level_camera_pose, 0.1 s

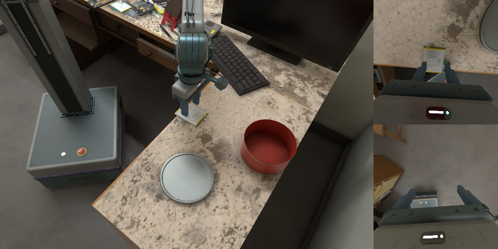R -728 503 56, 0 100 0, -99 0 -15, 110. L 15 595 483, 0 100 0, -59 0 -81, 46. Camera 642, 0 82 57, 100 -1 0
R318626264500600500401500485110 L504649371500600500441500419046

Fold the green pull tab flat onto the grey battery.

L503649370500600501441501419046
